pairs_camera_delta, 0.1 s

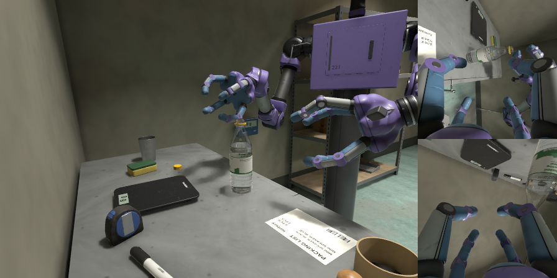R 18 -110 706, -62 44 -65, 54 -37 -76, 68, tips 0 -44 179, 44 0 179, 0 44 179, -44 0 179. L 255 0 572, -76 29 58, -58 -70 -42, 128, tips 0 74 179, 73 0 179, 0 -74 179, -73 0 179. Camera 1173, -5 -97 -24

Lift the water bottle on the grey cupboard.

R: position x=+20 y=-10 z=-16 rotation rx=+12.2 ry=-3.4 rz=-3.5 grip=+1 thumb thumb_x=+0 thumb_y=-1 thumb_z=+0 index index_x=+0 index_y=+0 index_z=+0 middle middle_x=+0 middle_y=+0 middle_z=+0 ring ring_x=+0 ring_y=+0 ring_z=+0 | L: position x=-3 y=+7 z=+3 rotation rx=+3.4 ry=-3.1 rz=+1.2 grip=+1 thumb thumb_x=+0 thumb_y=+0 thumb_z=-1 index index_x=+0 index_y=+0 index_z=+0 middle middle_x=+0 middle_y=+0 middle_z=+0 ring ring_x=+0 ring_y=+0 ring_z=+0
